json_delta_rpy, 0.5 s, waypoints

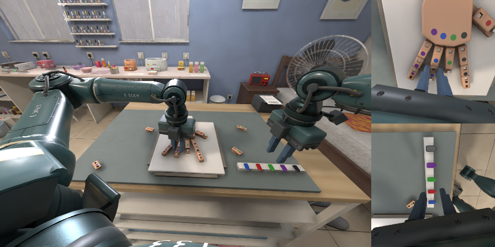R 464 -47 99, 0 1 -100, -75 -66 -1, 30. L 373 242 49, 1 0 -100, 30 -95 0, 16. Base. Head 31 35. Camera 102 45 392, 70 43 -58, 52 -85 0

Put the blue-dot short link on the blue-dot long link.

{"right": {"position": {"x": 1.3, "y": 0.5, "z": -1.1}, "rotation": {"roll": 0.0, "pitch": 0.1, "yaw": 0.0}}, "left": {"position": {"x": 1.1, "y": 0.8, "z": -19.4}, "rotation": {"roll": -0.4, "pitch": 1.0, "yaw": 0.0}, "grip": 0.00}, "base": {"forward": 0.0, "left": -0.1, "turn_left": 0.0}}
